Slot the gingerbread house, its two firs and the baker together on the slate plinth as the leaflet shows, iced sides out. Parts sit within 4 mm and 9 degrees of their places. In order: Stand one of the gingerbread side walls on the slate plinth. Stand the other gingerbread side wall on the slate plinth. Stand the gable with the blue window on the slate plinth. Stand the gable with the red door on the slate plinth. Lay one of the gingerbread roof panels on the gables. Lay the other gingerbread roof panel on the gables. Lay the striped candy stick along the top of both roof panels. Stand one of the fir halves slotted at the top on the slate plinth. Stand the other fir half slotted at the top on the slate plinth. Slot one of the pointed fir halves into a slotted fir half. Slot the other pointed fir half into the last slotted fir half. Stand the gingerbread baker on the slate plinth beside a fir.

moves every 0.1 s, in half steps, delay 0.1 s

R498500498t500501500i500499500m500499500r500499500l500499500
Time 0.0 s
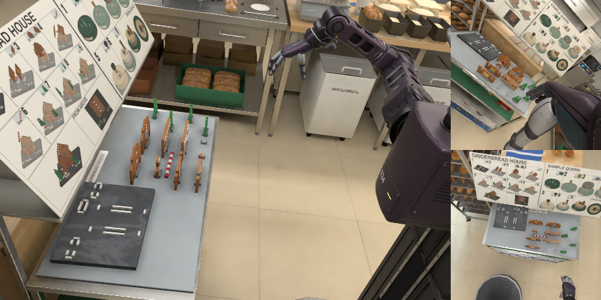C539 R561630511500600500400500510081t513490603i518589604m503590605r489590602l476588586e644616510

R501510494499498510500t500512501i500488501m500488500r500488500l500491504
R501526488497498526500t500511501i500486501e539548478
R501530486497498528500t500514501i500487501m500488500r500489500l500493504
R501516490498498518500t500512500i500489500m500488500r500489500l501486503
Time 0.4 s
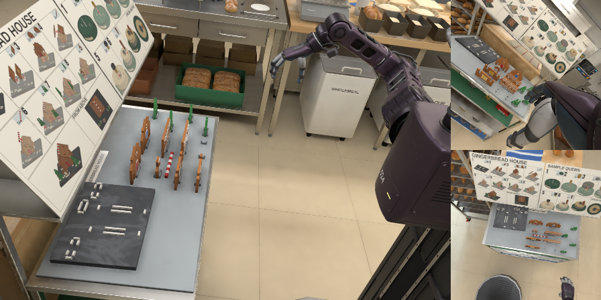C539 R561634510488599498401488509063t513501605i518575606m503578605r489578602l476580590e649623507

Rt500512500i500489500m500488500r500488500l501482502
Rt500512500i500490500m500488500r500488500
Rt500503500i500496500m500495500r500493500l500497500
Rt501511498i500495499m500497499r500494500l500499500
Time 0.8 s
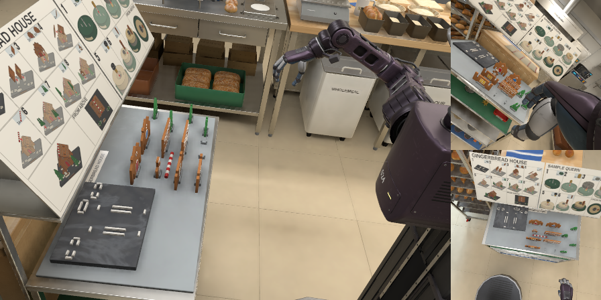C539 R561634510485599498401486508039t513513605i518564606m503565605r490566602l477563592e650624506

Rt500503500i500496500m500495500r500495500l500499500
R498500498t500503500i500496500
Rt500506500i500496500m500498500
Rt502522494i500488497m500495498
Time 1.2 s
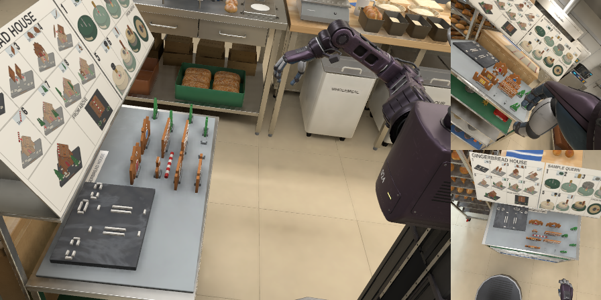C539 R561634510485599498401486508030t513518604i518560605m503561605r490560602l477562592e650624506

Rt500507499i500496499m500497499
Rt499494501i500503501m500500501
Rm500502501
Ri500505501
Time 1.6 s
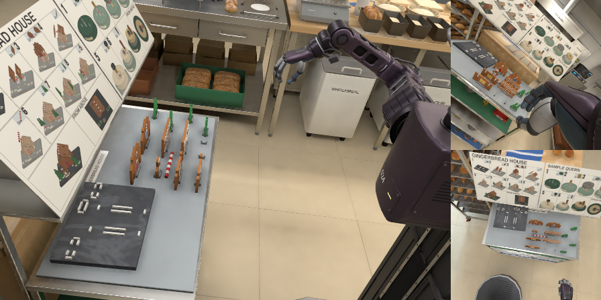C539 R561634510485599498401486508024t513522604i518558606m503559605r490560602l477562592e650624506

Rt500493501i500507501m500503500r500499499
Rt500486502i501515502m500510502r500488493l501493499
Rt500477500i502523500m501521501r501475477l504479490
Rt500475498i502521498m502525500r502475461l505472475
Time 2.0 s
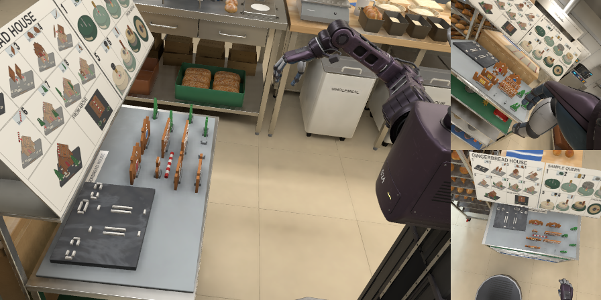C539 R561634510486599498401486508043t512512606i518569607m503565606r490553598l478558591e650624506

Rt501482497i501516497m502520499r502486464l504478463
Rr501498476l501491469
Rr500501491l501499485
Rr500501497
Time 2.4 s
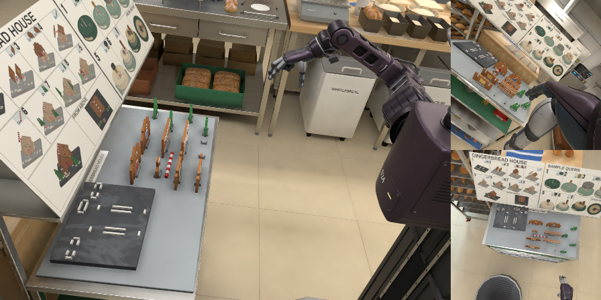C539 R561634510485599498401486508081t513490603i520589604m505589606r492534557l482532553e650624506

Rm500501499r500500498l500500498
Rl500500498
Rr500500499
Rl500500499
R496506496500500502500t499509501i500493501m500493500
R490532485500500514500t499517501i500486501m500487500e514538483
R481564474503500528500i500486501m500487500e524578464
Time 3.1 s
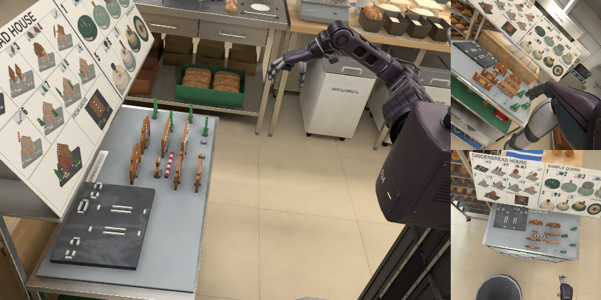C539 R561635509485599498402485508079t513494604i519585605m505586605r492534555l482532551e650624506

R464586464505500533500t500513500i500489500m500487500e518592460
R446594458505500529500t500514500i500489500m500488500e503574468
R430594454506498523500t500510500i500489500m500488500e482556482
R421588453504498517500i500489500m500488500e462542496
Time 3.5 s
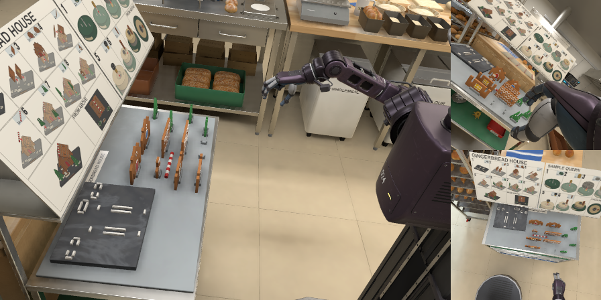C539 R553651503466594501406466508044t512512604i519569606m505570605r492534555l482532550e653638500

R410578454505500509500t500504500i500495500m500495500
R402566453506500503500i500496500m500495500
R400552453506500497500t500503500
R400544453505500492500t501506499i500495499m500496499r500500499l500501499e390524510
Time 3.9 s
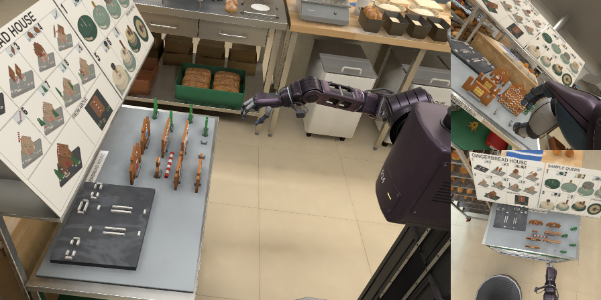C539 R533667494462592504408462506030t512518604i519561606m505560605r492534555l482532550e636646502

R400536455505500488500t501500500i500499500m500500501r499500500e382532497
R400530455507500487500t500500501m500500501r500500501
R395526450510500485500t500498500r500500501
R389526444510502481500
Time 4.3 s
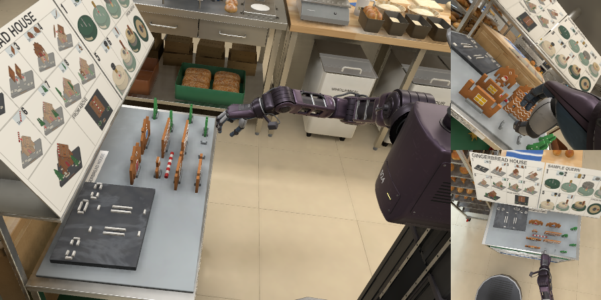C539 R514673485470595508405470504028t513519605i519559606m505560606r492534556l482533550e613653499

R388526438513502477500e354522440
R392530434515502473500m500500499
R399542431517502472500
R411552432519502472500
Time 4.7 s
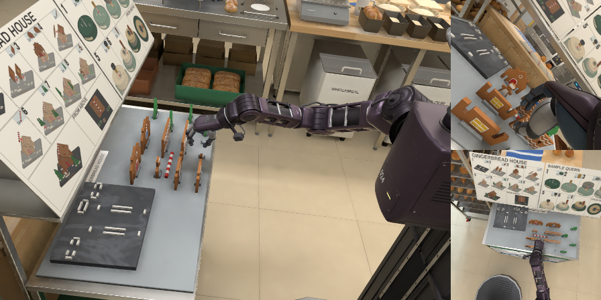C539 R496679475484598515401484503028t513519604i519559606m505559605r492534556l482533550e592656490

R434548443517504476500
R460538458514504481500
R482524476507502489500
hold
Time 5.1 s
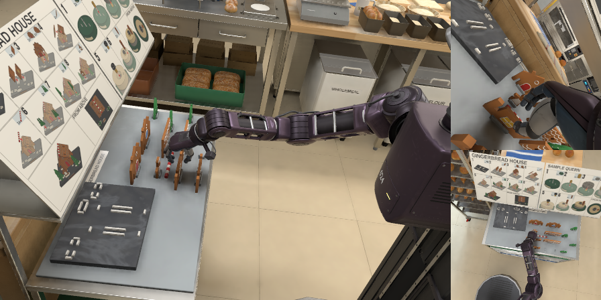C539 R485688465500597525400499504028t513519604i519559606m505559605r492534556l482533550e571655474

hold
hold
hold
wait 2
R504498498
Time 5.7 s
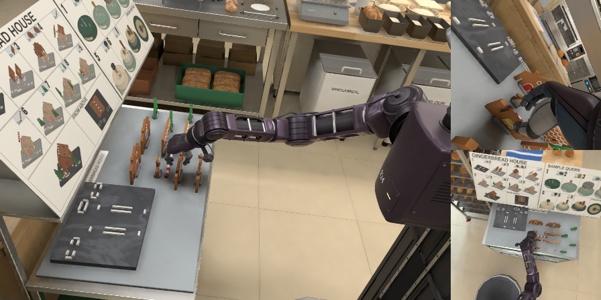C539 R484688465501597525400500504028t513519604i519559606m505559605r492534556l482533550e571655473

hold
hold
hold
R502512504t500504501i500495500m500496501
R503526510
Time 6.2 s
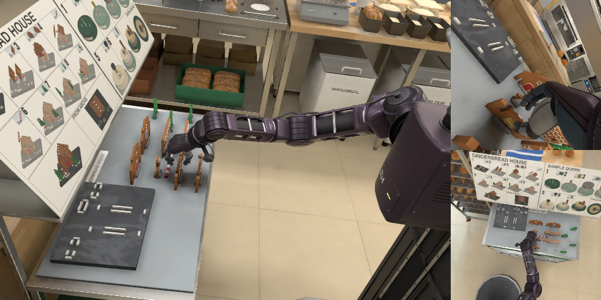C539 R485688465501597525400500504028t513519604i519559606m505559605r492534556l482533550e571655474

R504542515502502498500m500495500
R502548514t500503499i500498499m500498499
R503546510500500500500t500507498i500496499m500496498r500500498
R501534506t500502500i501500500m500499500r500500499
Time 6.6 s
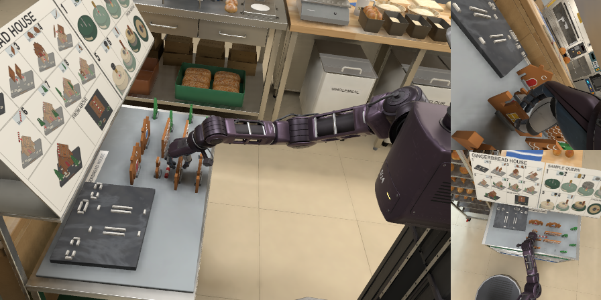C539 R485695468502597526400500505019t513523605i519554605m505555605r492534556l482533550e572657473

R502516502
Rm500501501r500500501
hold
Rt500505500i500495500m500495500
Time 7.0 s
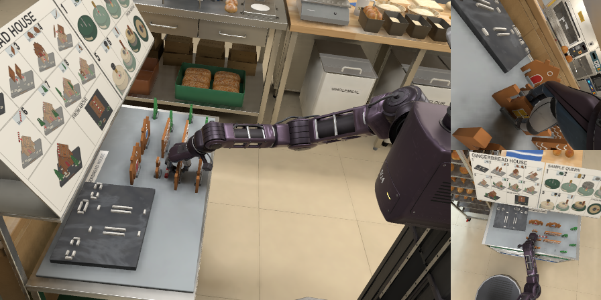C539 R485700469501597525400500504016t513525605i520554605m505554605r492534555l482533549e573658473

Rt500506500
R502500498t500506500i499494500m500495500
Rt500505500i499494500m500495500
Rt500505500i500494500m500495500
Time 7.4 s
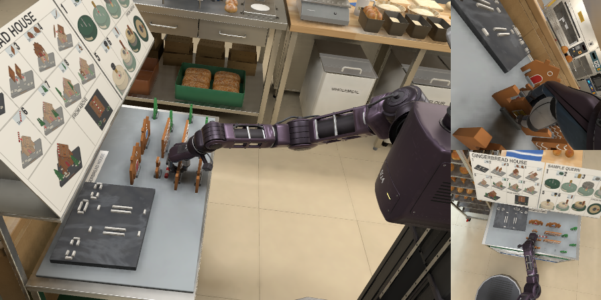C539 R485700469501597525400500504006t513530605i520549606m505549606r492534556l482533550e573658473

Rt500503499i500498499m500499499
Rt501509497i499498498m500498498r500500499
Rt501513494i498496497m499496497r500500497l501500498
R500498498t501513495i499495498
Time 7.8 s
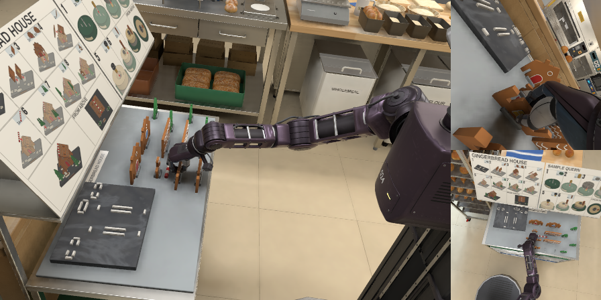C539 R485700469501597525400500504004t513532605i520548605m505548605r492534555l482533549e573658473

R500490498i499493498m499494498
R500482496r500500498l500500498
R502474498t501511497r500500498
R502474498m500494497r500500498l500500498
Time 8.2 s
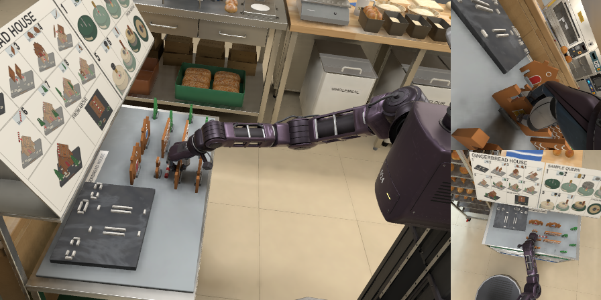C539 R485698469501597525400500504004t513532604i520548605m505548606r492534552l482533547e573658473

R502480498
Rt501512496r500500498l500501498
hold
hold
